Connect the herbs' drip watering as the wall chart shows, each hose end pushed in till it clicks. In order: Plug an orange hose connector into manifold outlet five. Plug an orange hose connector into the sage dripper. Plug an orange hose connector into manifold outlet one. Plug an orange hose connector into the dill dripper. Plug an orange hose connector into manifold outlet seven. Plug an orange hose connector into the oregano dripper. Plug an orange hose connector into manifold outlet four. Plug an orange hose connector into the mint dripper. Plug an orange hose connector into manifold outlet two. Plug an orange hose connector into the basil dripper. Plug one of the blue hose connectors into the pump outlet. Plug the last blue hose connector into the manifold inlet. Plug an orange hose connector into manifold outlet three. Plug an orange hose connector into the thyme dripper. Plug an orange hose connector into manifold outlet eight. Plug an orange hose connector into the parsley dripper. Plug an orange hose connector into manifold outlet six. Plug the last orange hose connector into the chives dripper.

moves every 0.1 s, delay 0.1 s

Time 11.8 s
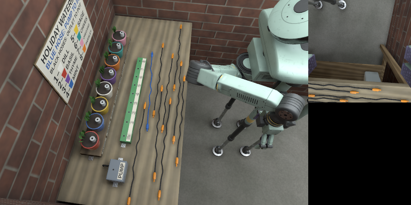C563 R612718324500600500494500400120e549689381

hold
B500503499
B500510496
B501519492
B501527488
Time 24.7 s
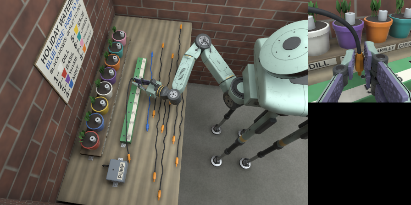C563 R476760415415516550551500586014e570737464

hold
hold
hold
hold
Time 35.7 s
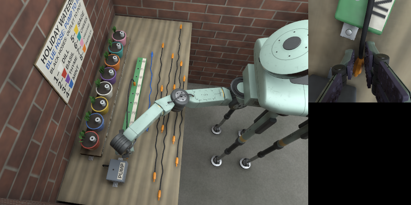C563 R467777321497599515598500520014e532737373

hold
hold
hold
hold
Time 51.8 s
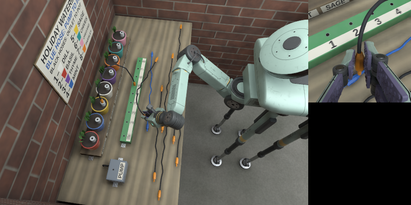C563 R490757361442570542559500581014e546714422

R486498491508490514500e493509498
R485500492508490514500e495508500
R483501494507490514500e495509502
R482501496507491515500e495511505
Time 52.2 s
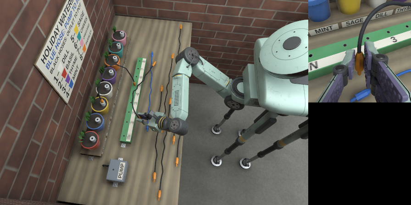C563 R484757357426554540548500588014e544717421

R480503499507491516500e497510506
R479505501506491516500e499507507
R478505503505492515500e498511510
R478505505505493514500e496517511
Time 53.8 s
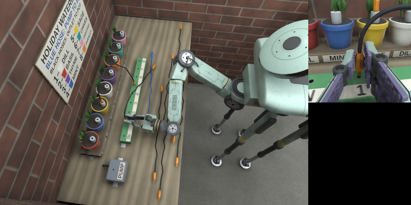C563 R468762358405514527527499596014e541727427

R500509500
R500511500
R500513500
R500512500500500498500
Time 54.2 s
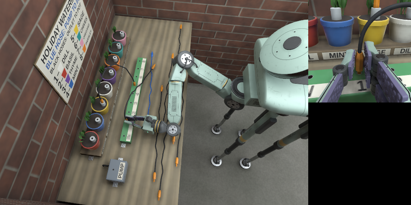C563 R468765358405513527527499596014e540729426

R499513500
R498511501499500495500
R498507501499500495500
R499503501499500497500
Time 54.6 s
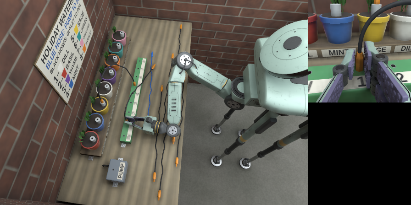C563 R468766358405514527528499596014e540730426

R500499500500500500500
hold
R500498500
hold
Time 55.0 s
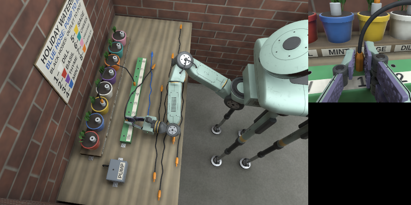C563 R468766358405515527528499596014e540729426

hold
R500499500500500501514
hold
R500499500
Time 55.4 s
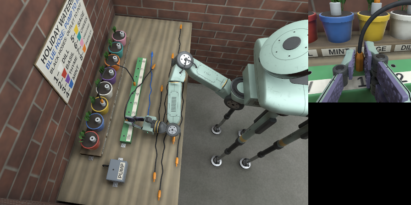C563 R468766358405515527528499596016e540729426

hold
hold
hold
R505499499500499499500
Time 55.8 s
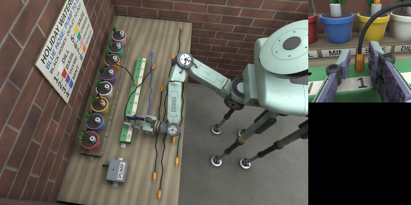C563 R468766358405514527528499596028e540729426

R514495496499497497500
R523492493499494494500
R528490491498491490500e515487518
R527492491498488487500e516497525
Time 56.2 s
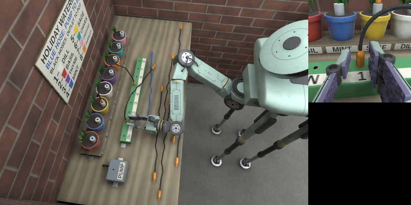C563 R475764356404521521521499598028e544726431

R525493492498487485500e513511530
R521495498498487485518e514516532
R518496504499487485500
R515497512500487485500
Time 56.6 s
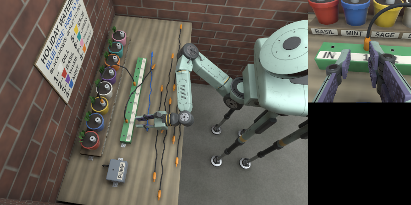C563 R485761354408539505505499600029e548729440

R512498520501486485500
R511498528502486485500
R509498534502487485500
R507499539502487485500
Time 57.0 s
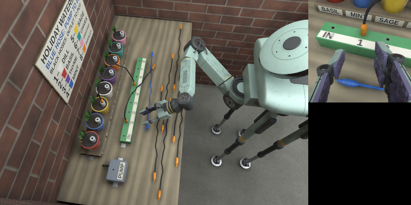C563 R491760363421560487483498599046e565735459

R506500544503486486500
R505500548504486486500
R504500549505487486500
R504500549506487486500
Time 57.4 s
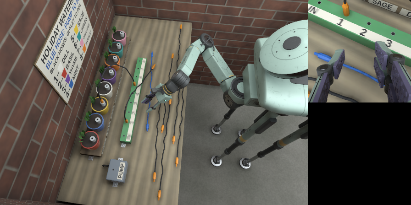C563 R494760380437574477466499594046e575741468

R504501550507487486500
R504500551507487487500
R505500550508487487500e504501502
R505501550509488487500e501498500
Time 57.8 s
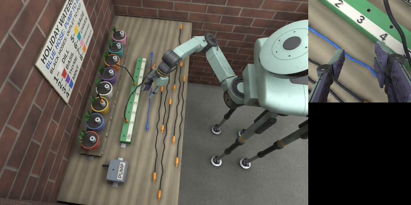C563 R496759401457586474448500585046e582745472

R504501551510487488500
R504501551511487488500e502480496
R504500551512487489500e504473495
R504500551512488489500e505470493
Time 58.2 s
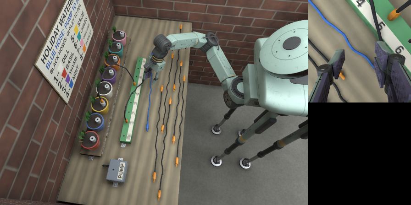C563 R498759425480596480430500572046e584739472

R504501548512488490500e502473492
R504502546513487491500e498480492
R504503542513487492500
R503506536513488492500
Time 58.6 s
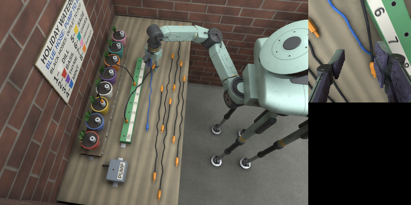C563 R500760443495600492419500559046e584731469

R502509528513488493500
R501509518512490494500
R500509509509492496500
R500506502505496498500
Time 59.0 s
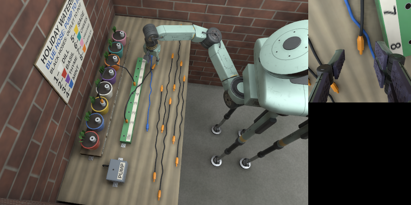C563 R501763455505599510410501544046e582729467

hold
hold
hold
R499505498498500501482
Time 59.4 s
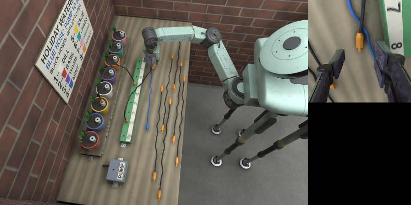C563 R501764456507599514409500541046e581729467

R498511497496500502500
R498519496494501503500e508508507
R499524495493501504500e512505507
R500523497494501503500e509505506
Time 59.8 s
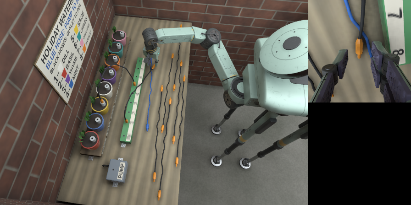C563 R500770454503600508409500541028e584732469

R499517499
R499512499
R500508499
hold
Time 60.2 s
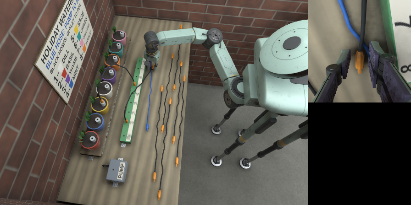C563 R500777454502600504409500542028e585733471

hold
R500500501499500500472
hold
R500500500
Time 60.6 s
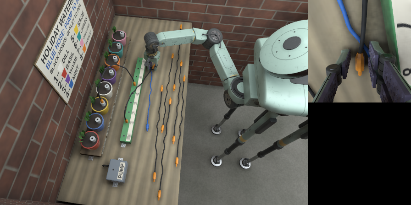C563 R500778454502600503409500542024e586734471

hold
hold
hold
hold
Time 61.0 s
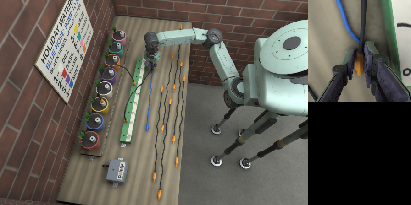C563 R500778454502600503409500542014e586734471

hold
hold
hold
R500492500498502501500
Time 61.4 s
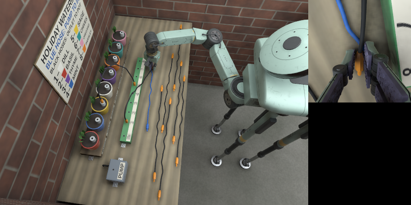C563 R500778454502600503409500542014e586734471

R500484500495504503500
R500473499492507505500
R499467497490510506500
R498464493488511506500
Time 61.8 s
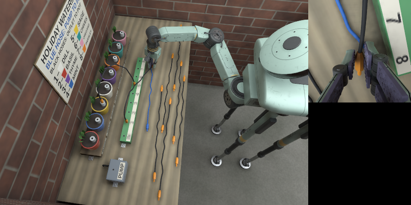C563 R500769453496600495413499549014e587733471

R496465489488511507500
R495468486488511508500
R495472483489512509500
R493475479489512510500
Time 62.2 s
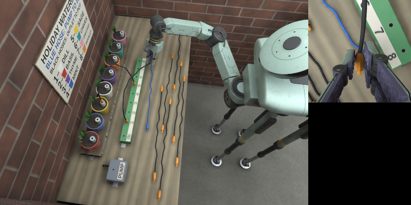C563 R498755448483596479422500563014e590731471

R492476475489511510500
R491479472489511510500
R490481469490511511500
R489484465491511511500
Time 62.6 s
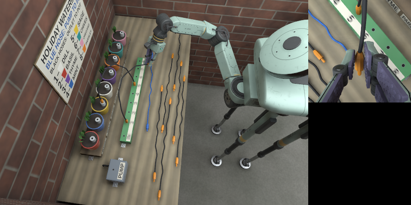C563 R495745437465589469434500575014e595731473

R488485463491512512500
R488486462491512512500
R487487463492511513500
R485488465492511513500
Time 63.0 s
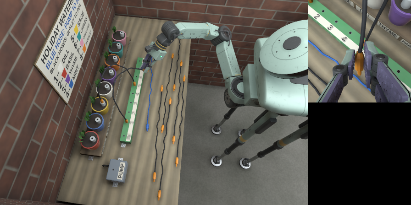C563 R489739422445577467448500586014e598731474

R483489469493512513500
R480490473494512514500
R477491476495511514500e494494496
R473494481495511514500e485502497
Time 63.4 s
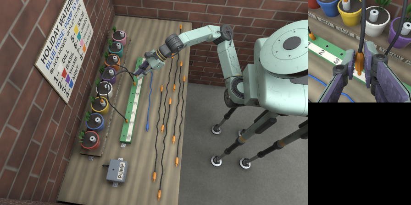C563 R480734408424559473466500594014e598727472

R469496485496512514500e478508498
R465498490496512515500e473513497
R461500495497512515500e471512495
R457503499498512515500
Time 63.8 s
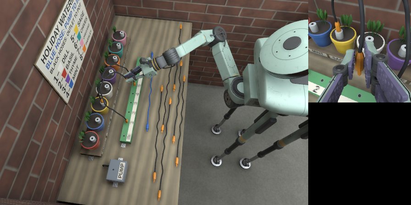C563 R466733403410541484482500598014e587731470

R453505501499512515500
R452509502499511514500
R456510502500509511500
R466510501500506507500
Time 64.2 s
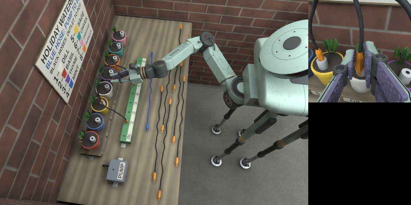C563 R448735403403525495495501600014e575737467

R478508501500504504500e483511492
R490505502
R497502501501501501500
hold
